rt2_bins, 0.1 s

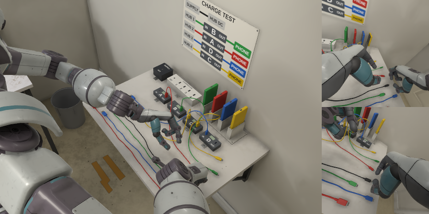R 501 -322 851, 0 1 -100, 100 -3 0, 7, tips 24 38 134, 26 78 135, 9 54 93. L 520 -174 954, -4 -77 -63, -100 2 4, 18, tips 21 -31 154, 23 -84 155, 8 -55 93. Base. Camera 73 -696 1882, 41 55 -73, 80 -60 0

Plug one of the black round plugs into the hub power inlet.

0 128 128 128 128 128 128 240 128 128 128 128 128 128 128 128 128 126 127 128 125 128 128 228 128 128 128 128 129 128 128 128 128 128 128 128
